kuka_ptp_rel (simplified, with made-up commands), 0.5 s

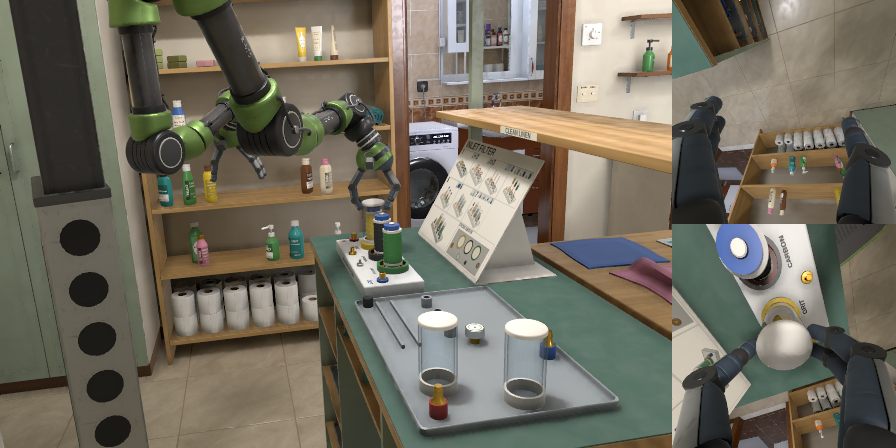R joints -37 27 70 -35 -84 -109, 567 76 1003, -5 3 -100, -82 56 6, 51, tips 0 -35 145, 12 33 146, -12 33 147. L joints 32 -6 120 -41 -113 -83, 344 462 1051, 17 10 -98, -78 62 -7, 126, tips 0 75 145, 12 -74 147, -12 -74 147. Torso joints 806. Base. Camera -161 -1171 1345, 43 86 -26, 89 -46 -5

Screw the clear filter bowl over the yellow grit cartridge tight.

R: PTP_REL {A1 0.18, A2 -1.08, A3 1.67, A4 1.01, A5 2.84, A6 -4.91}
R: GRIP(35.5)
R: SET_middle({middle_x 0.0, middle_y -1.2, middle_z -0.3})
